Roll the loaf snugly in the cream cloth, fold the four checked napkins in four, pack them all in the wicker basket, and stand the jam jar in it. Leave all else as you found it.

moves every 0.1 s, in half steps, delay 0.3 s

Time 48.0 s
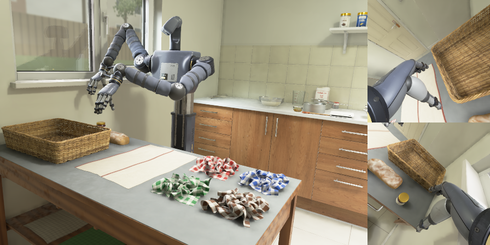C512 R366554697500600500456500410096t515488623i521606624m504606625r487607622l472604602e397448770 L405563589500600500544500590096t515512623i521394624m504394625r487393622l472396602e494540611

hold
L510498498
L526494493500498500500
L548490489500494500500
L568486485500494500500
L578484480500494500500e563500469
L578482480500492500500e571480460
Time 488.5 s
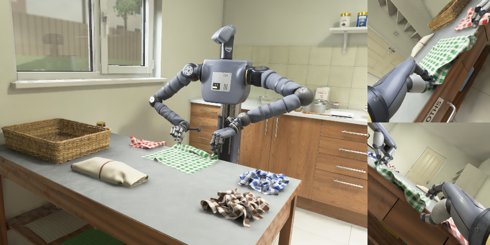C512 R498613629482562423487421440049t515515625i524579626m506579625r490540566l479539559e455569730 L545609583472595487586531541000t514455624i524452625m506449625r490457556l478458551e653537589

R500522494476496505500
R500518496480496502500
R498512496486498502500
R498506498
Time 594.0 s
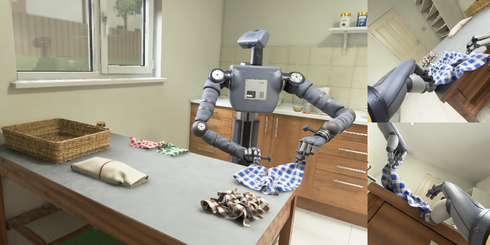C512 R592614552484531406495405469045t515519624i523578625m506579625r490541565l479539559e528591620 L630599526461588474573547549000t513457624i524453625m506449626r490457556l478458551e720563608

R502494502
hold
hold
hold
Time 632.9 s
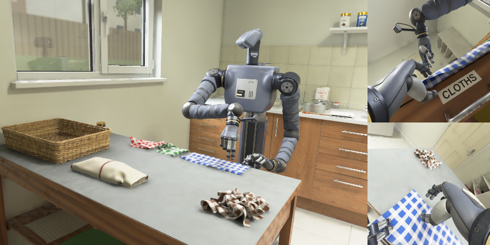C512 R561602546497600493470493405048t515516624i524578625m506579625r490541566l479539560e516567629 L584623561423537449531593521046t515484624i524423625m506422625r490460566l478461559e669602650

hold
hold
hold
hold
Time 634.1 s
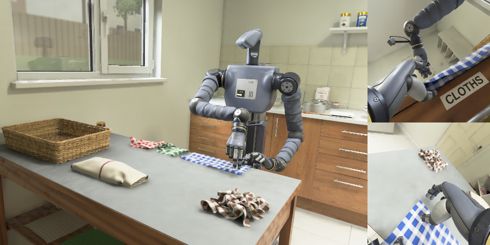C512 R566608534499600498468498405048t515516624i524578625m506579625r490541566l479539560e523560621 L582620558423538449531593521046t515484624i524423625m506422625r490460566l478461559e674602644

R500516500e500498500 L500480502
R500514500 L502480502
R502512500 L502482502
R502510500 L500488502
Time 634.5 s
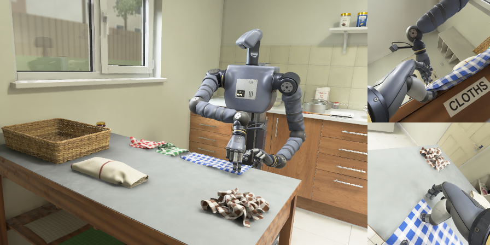C512 R566612533499600499468498405048t515516624i524578625m506579625r490541566l479539560e523558621 L582615558423538449531593521046t515484624i524423625m506422625r490460566l478461559e676601645

L500494500
hold
hold
hold
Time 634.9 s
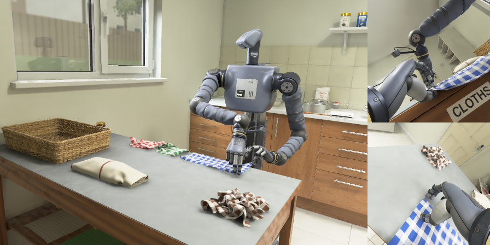C512 R567614533499600499468498405048t515516624i524578625m506579625r490541566l479539560e524559621 L582612558423538449531593521046t515484624i524423625m506422625r490460566l478461559e677600645

Lt500494500i500504500m500505500
hold
Li500504500m500505500
Lt500496500i500504500m500505500
Lt500496500i500504500m500505500
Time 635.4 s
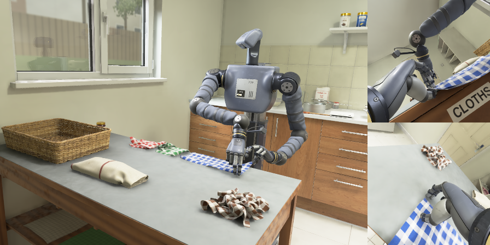C512 R567615533499600498468498405048t515516624i524578625m506579625r490541566l479539560e524559621 L582611558423538449531593521041t515481624i524425625m506425625r490460566l478461559e677600645

Lt500496500i500504500m500505500
Lt500496500i500504500m500505500
Lt500496500i500504500m500505500
Lt500496500i500504500m500505500
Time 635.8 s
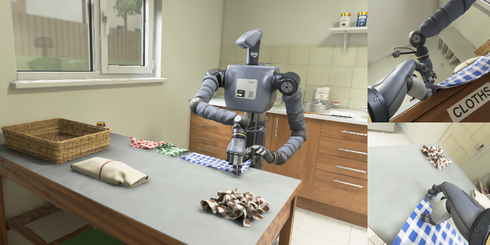C512 R567615533499600498468498405048t515516624i524578625m506579625r490541566l479539560e524559621 L582611558423538449531593521030t515476624i524430625m506431625r490460566l478461559e677600645

Lt500496500i500504500m500505500
Lt500496500i500504500m500505500
Lt500496500i500504500m500505500
Lt500495500i500504500m500505500
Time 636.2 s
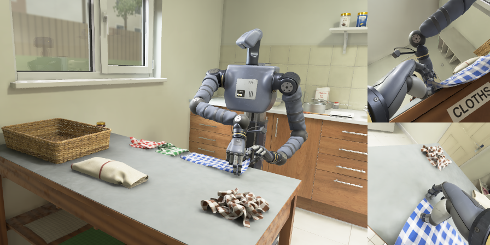C512 R567615533499600498468498405048t515516624i524578625m506579625r490541566l479539560e524559621 L582611558423538449531593521020t515471624i524435625m506438625r490460566l478461559e677600645

Lt500495500i500504500m500505500
Lt500495500i500504500m500505500
Lt500495500i500504500m500505500
Lt499495500i500505500m500505500
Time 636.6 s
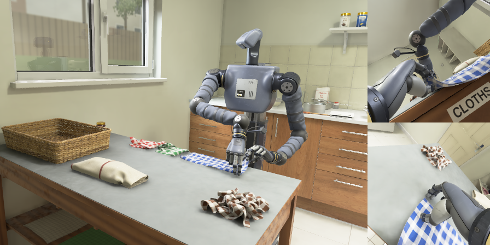C512 R567615533499600498468498405048t515516624i524578625m506579625r490541566l479539560e524559621 L582611558423538449531593521009t515466625i524440625m506444625r490460566l478461559e677600645

Lt499495500i500505500m500505500
Lt500493499i500505500m500505499
Li500506500
Lt500496499i499507499m500504499
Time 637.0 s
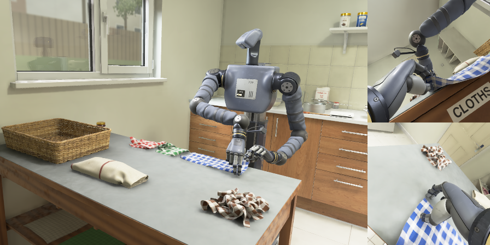C512 R567615533499600498468498405048t515516624i524578625m506579625r490541566l479539560e524559621 L582611558423538449531593521001t515462625i524444626m506449626r490460566l478461559e677600645

Lt500494498i499504499m499504498
Lt501479492i497509496m498511494r500500499l501500499
Lt504464484i495514493m497518489r500500497l501500497
Lt506455476i494518490m497522486
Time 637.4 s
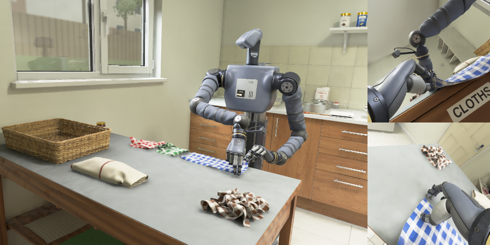C512 R567615533499600498468498405048t515516624i524578625m506579625r490541566l479539560e524559621 L582611558423538449531593521000t515464626i525448626m507449627r490460566l478461559e677600645

Li496518490r500500497l501500497
Li498520490r500500497
Li495519490l500500498
Lr500500497l500500498
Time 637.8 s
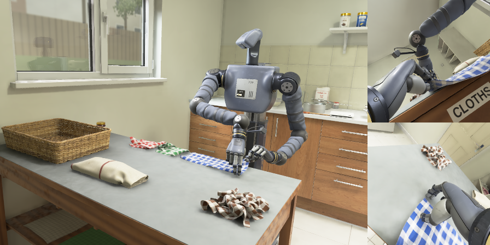C512 R567615533499600498468498405048t515516624i524578625m506579625r490541566l479539560e524559621 L582611558423538449531593521000t514462626i522449626m507450627r490460563l479461557e677600645

Ll500500498
Lr500499497l500499498
Ll500499498
hold
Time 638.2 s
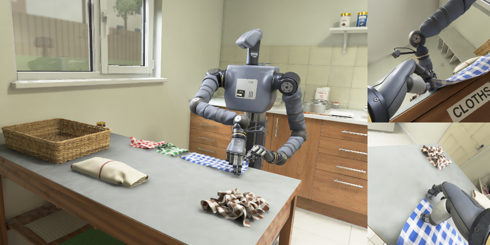C512 R567615533499600498468498405048t515516624i524578625m506579625r490541566l479539560e524559621 L582611558423538449531593521000t515461625i523449626m507450627r490460560l479461554e677600645

R498502502 L498500498r500499499l500499499
R498504502 Ll500499499
R500506502 L498500498r499499499
R500504502 L498500498r499499499l500499499
R500504504502500500500 L498500496
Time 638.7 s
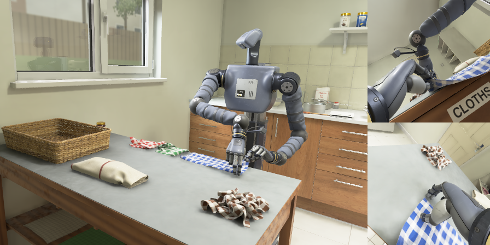C512 R566615533499600498468498405048t515516624i524578625m506579625r490541566l479539560e524559621 L582611558423537449531593521000t515461625i523449626m507450627r490459557l479459552e677601645

Lr500498499
hold
R500504500
Rt500497501
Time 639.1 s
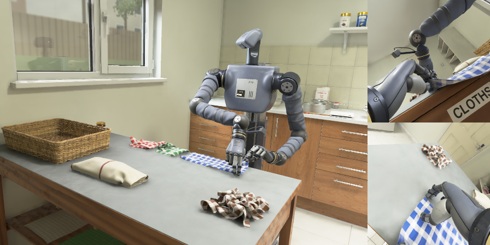C512 R566615534500600499468499405046t515517624i524578625m506579625r490541566l479539560e524560621 L582611557423538449531593521000t515461625i523449626m507450627r490458556l478458551e677601644

hold
Rt500504500i500495500m500495500
Rt500505500 L498500498
Ri500495500m500495500 L496500496
Rt500505500i500495500m500495500 L496500494
Ri500495500 L496500494
Rt500505500i500495500m500495500 L496500494
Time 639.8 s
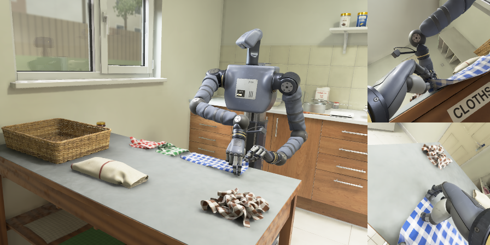C512 R566615534500600499468499405043t515517624i524576625m506576625r490541566l479539560e524559621 L582611557423537449531593521000t515461625i523449626m507450627r490457556l478458551e677601644

Rt501506500i500495500m500496500 L498500494
Rt501506500i500495500m500496500 L498500494
Rt501507499i500495500m500496500 L496500494
Rt500508499i500495500m500496500 L496502494
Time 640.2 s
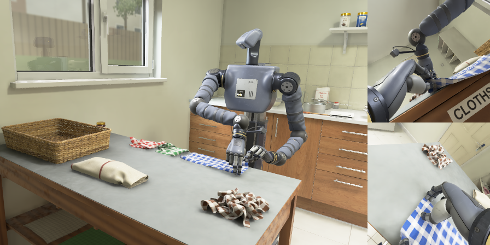C512 R567615534500600500468500405035t514519625i524569625m506569625r490541566l479539560e524559621 L581611556423537449531593521000t515461625i523449626m507450627r490457556l478458551e676601643

Ri500495500m500495500 L498502494
Rt500506500i500495500m500495500 L498500496
Rt500505500i500494500m500495500 L496500496
Rt500505500i500494500m500495500 L496500494
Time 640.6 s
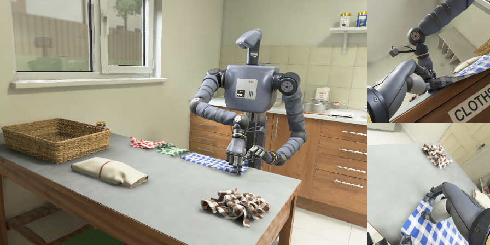C512 R567615534500600500468500405026t515522625i524563625m506565625r490541566l479539560e524559621 L580611555423537449531593521000t515461625i523449626m507450627r490457556l478458551e676602642

Rt500506500i499493499m500495500
Rt500507500i499492499m500494500
Rt500507500i499492499m500494500
Rt501508499i500494499m500493499
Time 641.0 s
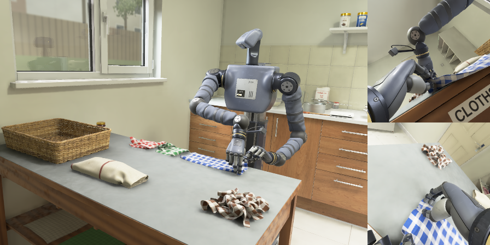C512 R566615534500600499468499405016t515528625i524559626m506559626r490541566l479539560e524559621 L579611554423537449531593521000t515461625i523449626m507450627r490457556l478458551e675602641

Rt501509499i500495499m500494499
Rt501507499m500494499
Rt502517494i498494497m499493496r500500499l500500499
Rt504532486i495487494m498486491r500500497l500500497
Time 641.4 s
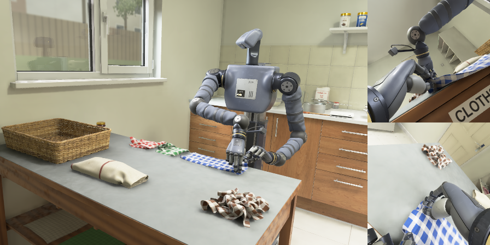C512 R567615534500600499468499405003t514533625i524550626m506553626r490541566l479539560e524559621 L579611554423537449531593521000t515461625i523449626m507450627r490457556l478458551e675602641

Rt506539479i494483491m497482488l501500497
Rt506535481i493484492m498485491r500500497
Rt505532482r500500497l501501498
Rt505532481i493484491l500500498
